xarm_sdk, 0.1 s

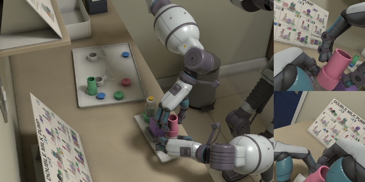R 721 159 151, 2 1 -100, 100 3 2, 44, tips 21 26 154, 33 90 154, 9 90 155. L 723 167 73, -28 -80 -53, -94 34 -1, 41, tips 21 -27 153, 34 -89 155, 8 -89 154. Base. Camera 1371 1058 1213, -38 -67 -64, -87 50 -1
right.set_servo_cartesian([720.6, 159.1, 151.0, 178.8, -0.5, 91.6])
right.set_gripper_position(318)
right.move_thumb(21.3, 25.6, 153.6)
right.move_index(33.3, 90.4, 154.4)
right.move_middle(9.5, 90.5, 154.6)
left.set_servo_cartesian([722.8, 167.1, 73.4, -179.2, -57.9, -110.6])
left.set_gripper_position(295)
left.move_thumb(21.2, -27.2, 152.8)
left.move_index(33.5, -89.0, 154.7)
left.move_middle(8.4, -88.8, 154.2)
base.move(0.0, 0.0, 0.0)

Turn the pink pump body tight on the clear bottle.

right.set_servo_cartesian([720.6, 158.1, 151.0, 179.2, -1.6, 115.6])
right.set_gripper_position(320)
right.move_index(33.3, 90.3, 154.4)
right.move_middle(9.5, 90.4, 154.7)
left.set_servo_cartesian([723.1, 167.2, 73.3, -179.2, -57.9, -110.6])
left.set_gripper_position(187)
left.move_thumb(23.7, -60.3, 142.8)
left.move_index(31.8, -71.4, 150.4)
left.move_middle(7.9, -72.1, 148.9)
base.move(-0.1, 0.1, 0.0)
